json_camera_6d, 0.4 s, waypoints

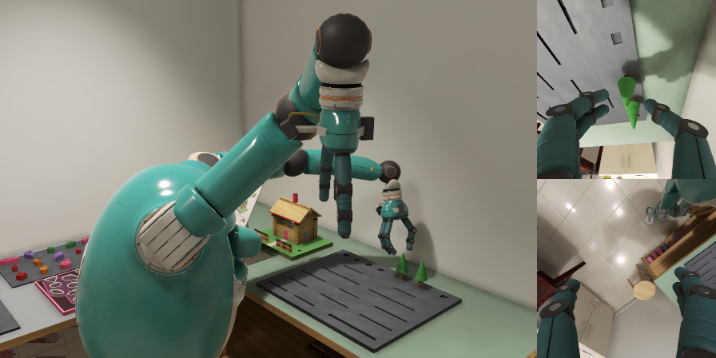R 100 42 792, 0 96 28, -1 -28 96, 126, tips 0 -75 146, 12 74 147, -12 74 147. L 405 210 1684, 14 99 -3, 91 -12 39, 49, tips 0 34 146, 12 -32 147, -12 -32 147. Base. Camera 789, 0 -96 -28
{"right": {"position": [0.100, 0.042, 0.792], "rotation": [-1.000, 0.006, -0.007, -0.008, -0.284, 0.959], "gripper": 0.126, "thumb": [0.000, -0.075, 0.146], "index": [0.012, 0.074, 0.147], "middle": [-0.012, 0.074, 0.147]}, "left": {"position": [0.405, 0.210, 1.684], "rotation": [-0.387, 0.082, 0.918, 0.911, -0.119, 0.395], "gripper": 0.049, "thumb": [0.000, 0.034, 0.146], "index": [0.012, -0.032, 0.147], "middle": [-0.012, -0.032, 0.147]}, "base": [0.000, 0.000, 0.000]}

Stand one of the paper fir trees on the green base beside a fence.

{"right": {"position": [0.099, 0.042, 0.792], "rotation": [-1.000, 0.003, -0.008, -0.009, -0.283, 0.959], "gripper": 0.126, "thumb": [0.000, -0.075, 0.146], "index": [0.012, 0.074, 0.147], "middle": [-0.012, 0.074, 0.147]}, "left": {"position": [0.411, 0.245, 1.686], "rotation": [-0.387, 0.083, 0.918, 0.911, -0.120, 0.395], "gripper": 0.031, "thumb": [0.000, 0.024, 0.146], "index": [0.012, -0.022, 0.147], "middle": [-0.012, -0.024, 0.147]}, "base": [0.000, 0.000, 0.000]}
